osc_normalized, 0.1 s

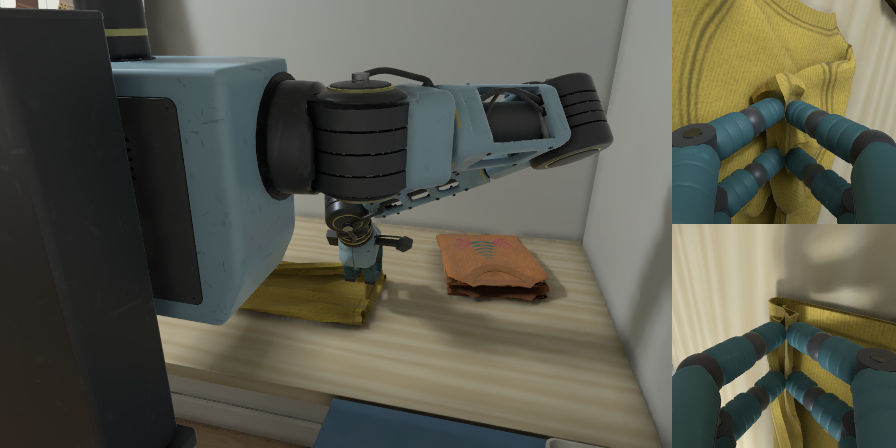R 434 -155 43, 61 0 -79, -79 -1 -61, 0, tips 19 -6 132, 19 9 131, -19 8 131, -19 -6 132. L 386 132 41, 43 47 -77, 77 26 58, 0, tips 17 8 131, 19 -8 131, -19 -7 131, -19 8 131. Base. Camera -358 -349 465, 88 28 -38, 30 -95 -2

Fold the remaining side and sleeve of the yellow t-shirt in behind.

[-0.009, -0.003, 0.000, 0.000, 0.000, 0.000, 1.00, 0.000, 0.000, 0.000, 0.000, 0.000, 0.000, 0.000, 0.000, 0.000, 0.000, 0.000, 0.000, -0.011, -0.008, 0.000, 0.000, 0.000, 0.000, 1.00, 0.000, 0.000, 0.000, 0.000, 0.000, 0.000, 0.000, 0.000, 0.000, 0.000, 0.000, 0.000, 0.000, 0.000, 0.000]
